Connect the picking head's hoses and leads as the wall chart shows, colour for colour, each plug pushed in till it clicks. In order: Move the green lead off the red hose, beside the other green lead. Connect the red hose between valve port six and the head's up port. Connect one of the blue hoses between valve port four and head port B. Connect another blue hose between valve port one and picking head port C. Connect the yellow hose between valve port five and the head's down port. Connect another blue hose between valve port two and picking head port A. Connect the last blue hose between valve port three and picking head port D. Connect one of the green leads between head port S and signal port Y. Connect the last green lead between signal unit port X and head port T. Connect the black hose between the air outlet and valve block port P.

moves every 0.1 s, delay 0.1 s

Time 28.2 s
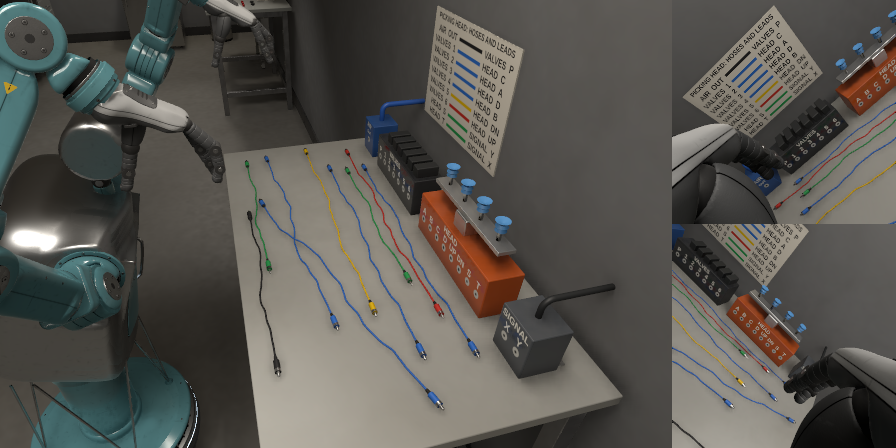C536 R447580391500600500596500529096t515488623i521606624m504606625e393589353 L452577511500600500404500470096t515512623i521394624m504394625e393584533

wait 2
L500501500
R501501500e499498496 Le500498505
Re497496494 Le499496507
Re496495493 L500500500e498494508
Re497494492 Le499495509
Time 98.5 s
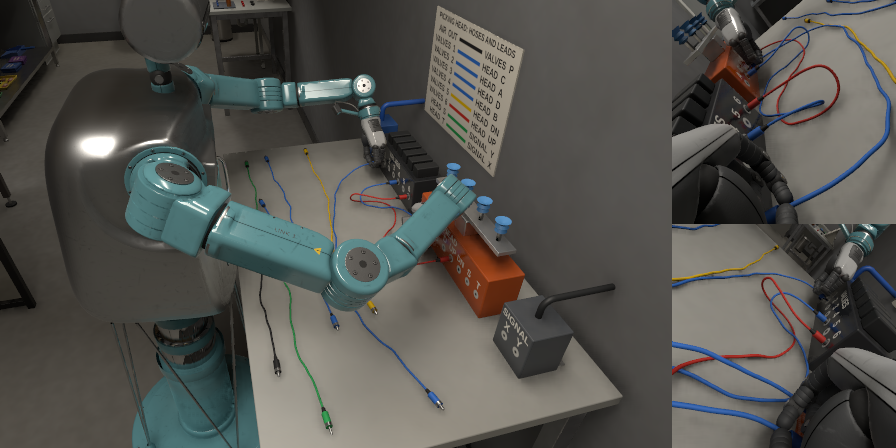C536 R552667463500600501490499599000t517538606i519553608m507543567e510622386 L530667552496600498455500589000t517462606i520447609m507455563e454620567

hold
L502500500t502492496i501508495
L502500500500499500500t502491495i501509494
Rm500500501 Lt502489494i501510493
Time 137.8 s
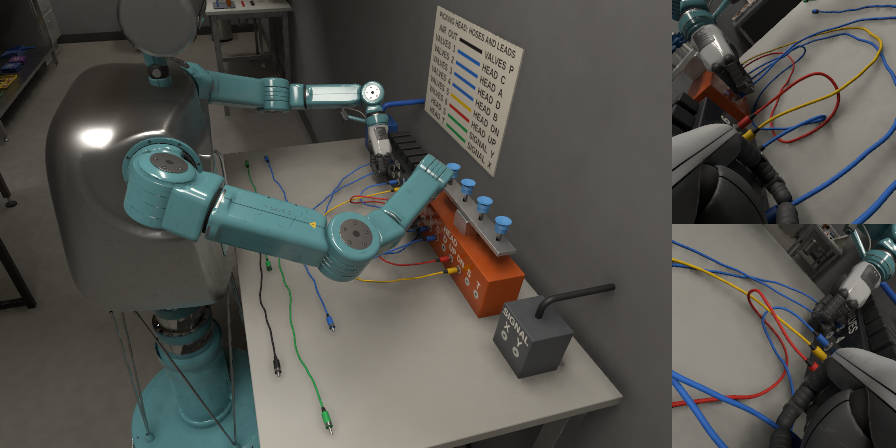C536 R548667481508600501485500599000t517538606i519553608m507545563e508620402 L533669543497600498467501594000t518461606i519447609m507455562e459620567

R502500500 L502497501
L502496501
Rt502511494i503489493 L503495501
R504500500t502513493i503488492 L504495501
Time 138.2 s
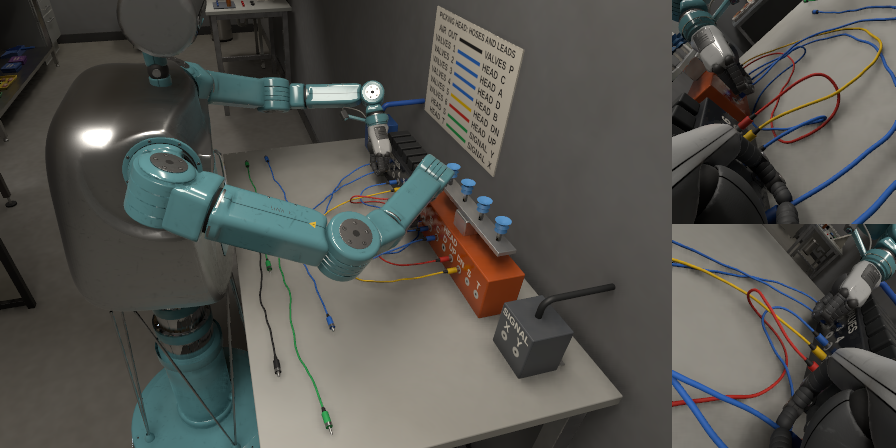C536 R548667481508600501485500599000t517538606i519553608m507545563e508620402 L533668543497600498467501594000t518461606i519447609m507455562e459620567

R505500501i503487491 L505496501
R507500501 L507497502
R509500501 L509498502
R511500501 L511498502
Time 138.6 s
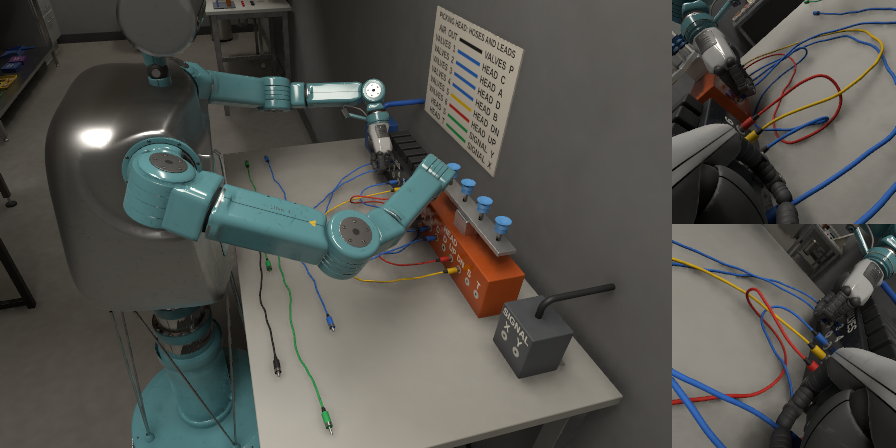C536 R549667482508600501485500599000t518538606i519552608m507545563e508620403 L533667543497600498467501594000t518461606i519447609m507455562e460619567

R512500501 L511498503
R510499501 L510498503
R509499501
hold
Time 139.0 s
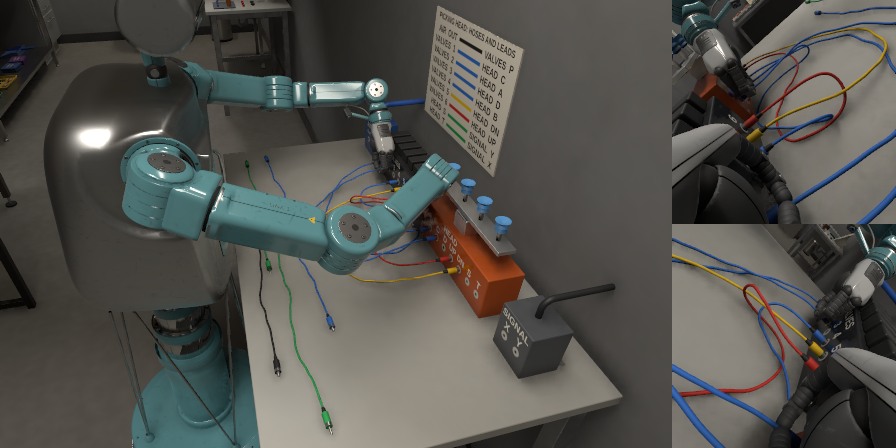C536 R550667482508600501484500599000t518538606i519552608m507545563e508619405 L535667543497600497467501595000t519461606i519447609m507455562e463618565

hold
R503500500 L504500502
R499500500 L500500501
R498500500t500510495i502491494m500500503 L499500501t499490495i502510493m500501503
